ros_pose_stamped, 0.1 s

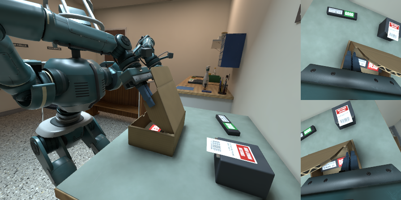R 482 -81 1021, 58 3 -82, -2 -100 -4, 2. L 465 145 1025, 58 6 -81, 16 -99 4, 2. Base. Camera 662 -469 1153, -41 87 -28, 90 44 4
right_pose: {position: {x: 0.4820, y: -0.0814, z: 1.0214}, orientation: {x: -0.953, y: 0.015, z: -0.303, w: 0.018}}
right_gripper: {position: 0.0022}
left_pose: {position: {x: 0.4654, y: 0.1452, z: 1.0254}, orientation: {x: -0.948, y: -0.085, z: -0.308, w: 0.006}}
left_gripper: {position: 0.0022}
base: {forward: 0.0000, left: 0.0000, turn_left: 0.000}

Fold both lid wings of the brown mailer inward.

right_pose: {position: {x: 0.4665, y: -0.0817, z: 1.0073}, orientation: {x: -0.928, y: 0.017, z: -0.371, w: 0.021}}
right_gripper: {position: 0.0000}
left_pose: {position: {x: 0.4505, y: 0.1444, z: 1.0113}, orientation: {x: -0.922, y: -0.083, z: -0.378, w: 0.005}}
left_gripper: {position: 0.0000}
base: {forward: 0.0000, left: 0.0001, turn_left: 0.000}
